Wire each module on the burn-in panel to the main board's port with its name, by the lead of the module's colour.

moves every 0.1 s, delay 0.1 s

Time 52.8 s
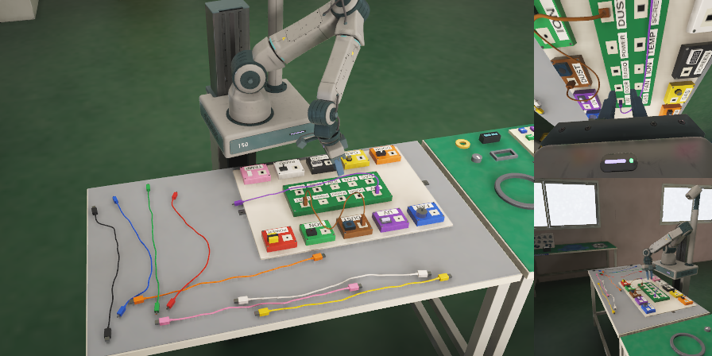C537 R553773615522598505477500597025e564666682

R457495500496500521500e508514522
R457496501496500520500e509518520
R457498501495500520500e511522519
R457499501495500520500e513526517
R457502501495499520500
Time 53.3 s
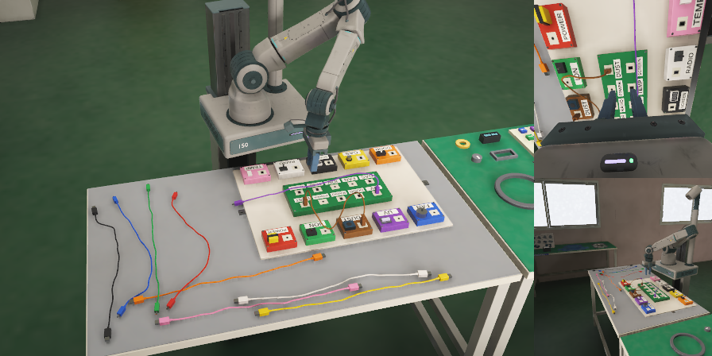C537 R531770616487599497477500597025e569675692

R457504501495500520500
R457506501495500520500
R458507501495500520500
R459511501496500520500
R461514501496500520500
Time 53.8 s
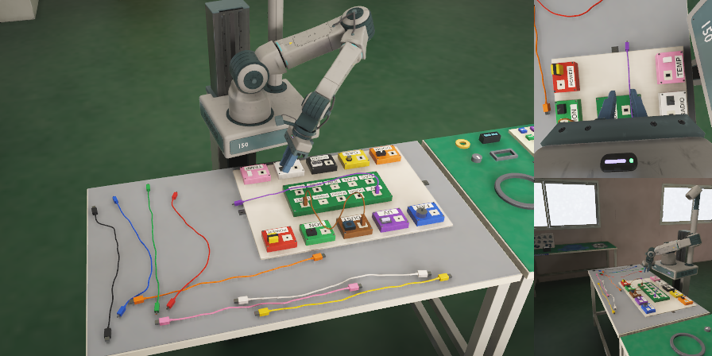C537 R509773616454588489476500597025e576693696

R463519500495500520500
R466523499495500519500
R470528499496500517500e505565503
R475532499496500515500e500563504
R482529499497500510500
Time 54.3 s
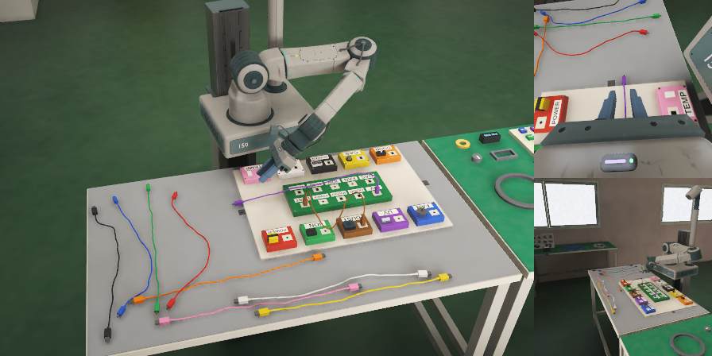C537 R492784616427567483477500597025e580724698

R489523499499500504500
R495513499
R498505500
hold
hold
